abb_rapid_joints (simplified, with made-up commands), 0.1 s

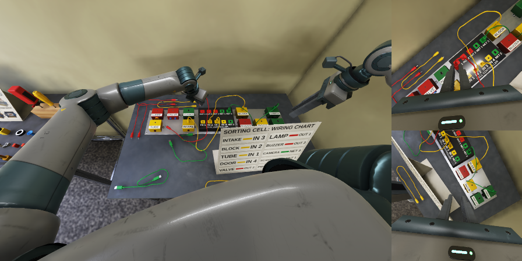R joints 110 113 -99 132 -86 88 -14, 318 -537 1095, 20 14 -97, 55 -84 -1, 28. L joints 74 0 -89 87 -123 68 39, 608 -219 970, 29 -35 -89, -78 -63 -1, 13. Torso joints 813. Base. Head -19 58. Camera 119 -26 1523, 49 -17 -85, -33 -95 0
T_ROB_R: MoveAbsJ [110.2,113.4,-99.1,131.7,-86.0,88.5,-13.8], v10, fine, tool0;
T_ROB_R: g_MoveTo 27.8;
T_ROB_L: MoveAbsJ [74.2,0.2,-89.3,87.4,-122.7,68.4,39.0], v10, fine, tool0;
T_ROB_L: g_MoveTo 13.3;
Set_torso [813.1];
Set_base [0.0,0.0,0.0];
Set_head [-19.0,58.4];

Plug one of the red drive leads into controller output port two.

T_ROB_L: MoveAbsJ [70.0,-2.5,-90.3,87.9,-138.2,66.1,52.7], v200, fine, tool0;
T_ROB_L: g_MoveTo 0.0;
Set_base [0.0,-0.1,0.0];
